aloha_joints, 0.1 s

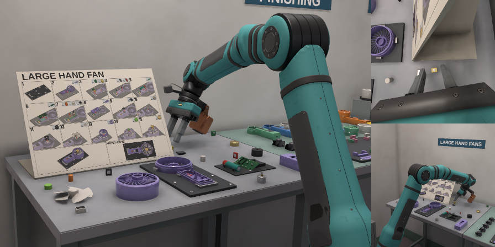R joints -12 23 84 27 85 61, 798 258 47, -28 41 -87, 82 57 0, 37. Camera -557 429 373, 97 -15 -20, -15 -99 2
[-0.205, 0.409, 1.467, 0.479, 1.492, 1.071, 0.34]

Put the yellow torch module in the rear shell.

[-0.202, 0.406, 1.478, 0.486, 1.472, 1.095, 0.27]
